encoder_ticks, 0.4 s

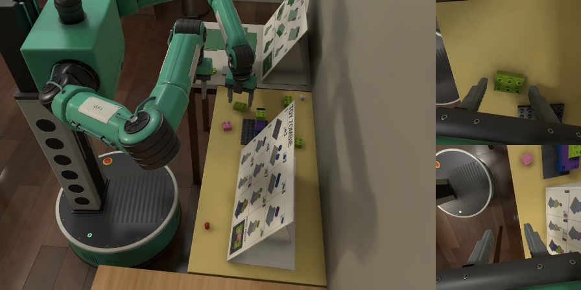R joints 116 44 -94 128 -67 89 0, 408 -146 280, 0 1 -100, 99 -11 0, 51. L joints 94 26 -111 100 -90 70 -38, 566 83 37, 1 -1 -100, 94 -34 1, 68. Torso joints 550. Camera 486 -1036 1061, 0 66 -75, 100 0 0
3371,2546,980,3501,1291,3065,2045,51,3123,2348,783,3181,1029,2843,1621,68,550

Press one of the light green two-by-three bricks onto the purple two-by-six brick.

3371,2547,980,3502,1291,3065,2046,51,3103,2343,776,3167,1016,2831,1615,68,550
